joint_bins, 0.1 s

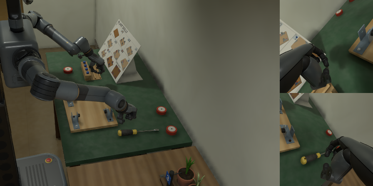R joints 31 108 -56 124 92 -23 0, 492 -370 944, 1 0 -100, 87 49 1, 8, tips 17 29 107, 25 64 109, 6 44 75, -13 40 66. L joints 24 72 -54 126 32 -49 50, 505 189 879, 0 0 -100, -93 38 0, 0, tips 17 -34 108, 25 -54 109, 6 -44 64, -14 -43 57. Torso joints 685. Base. Camera 2 -1532 2022, 35 74 -58, 93 -37 9

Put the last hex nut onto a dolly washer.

128 128 128 128 128 128 128 21 128 128 128 128 128 128 128 128 128 128 128 128 128 104 122 125 105 96 155 0 128 128 128 128 128 128 128 128 128 128 128 128 128 128 128 128
